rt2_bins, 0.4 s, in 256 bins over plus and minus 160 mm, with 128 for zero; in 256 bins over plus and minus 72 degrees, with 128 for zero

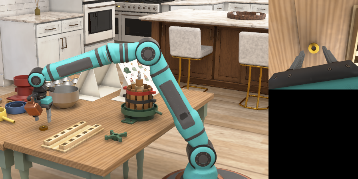R 818 271 54, 0 -11 -99, -100 -3 0, 62. Camera -358 1987 798, 35 -89 -28, -93 -37 0

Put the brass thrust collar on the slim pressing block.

0 128 127 104 128 127 129 112
